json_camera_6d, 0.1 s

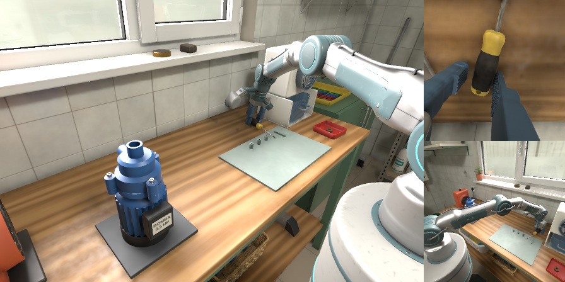R 177 -92 1213, -19 75 63, -89 14 -44, 46. Base. Camera 539, 3 -86 -50
{"arm": {"position": [0.177, -0.092, 1.213], "rotation": [0.418, 0.644, -0.641, -0.887, 0.138, -0.440], "gripper": 0.046}, "base": [0.000, 0.000, 0.000]}

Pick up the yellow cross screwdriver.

{"arm": {"position": [0.177, -0.092, 1.213], "rotation": [0.418, 0.643, -0.642, -0.887, 0.138, -0.440], "gripper": 0.046}, "base": [0.000, 0.000, -0.001]}
